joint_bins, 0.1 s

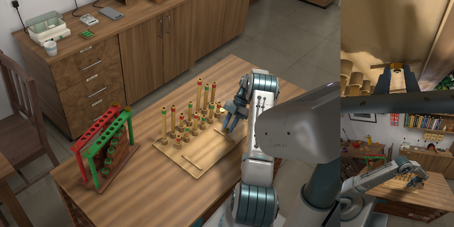R joints 59 65 3 66 15 80 -151, 405 -418 43, -2 57 -82, -100 4 5, 24. Torso joints 595. Base. Camera -96 516 1119, 49 -53 -69, -74 -68 0

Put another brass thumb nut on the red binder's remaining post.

120 120 119 140 129 114 132 0 128 128 128 128
